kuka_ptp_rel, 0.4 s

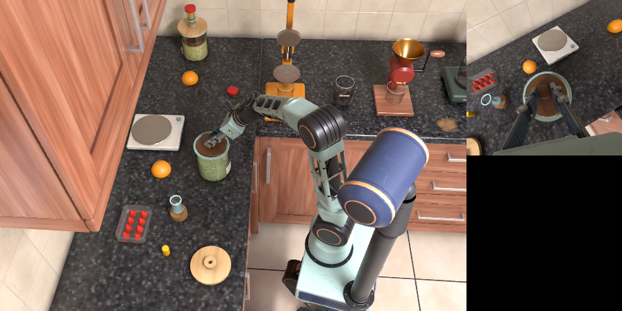R joints 10 9 -32 119 -126 -33 -79, 496 -253 187, 61 -3 -80, -6 -100 0, 30. Torso joints 378. Base. Camera 66 735 1445, 21 -58 -78, -96 -29 -4

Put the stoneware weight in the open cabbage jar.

PTP_REL {A1 3.65, A2 4.62, A3 3.23, A4 3.02, A5 12.96, A6 2.53, A7 -13.69}
GRIP(0.3)
